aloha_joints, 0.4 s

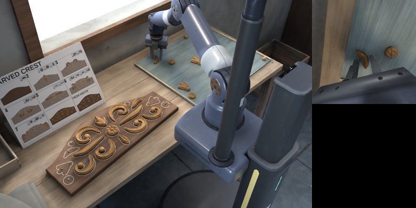R joints 18 77 45 0 58 36, 651 -190 34, 0 0 -100, -81 -59 0, 34. Torso joints 572. Base. Camera -435 801 1136, 53 -48 -70, -67 -74 0
[0.310, 1.340, 0.780, -0.004, 1.020, 0.633, 0.31, 0.572, 0.000, 0.000, 0.000]

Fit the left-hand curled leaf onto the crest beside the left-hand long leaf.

[0.310, 1.361, 0.771, -0.004, 1.005, 0.633, 0.31, 0.572, 0.000, 0.000, 0.000]
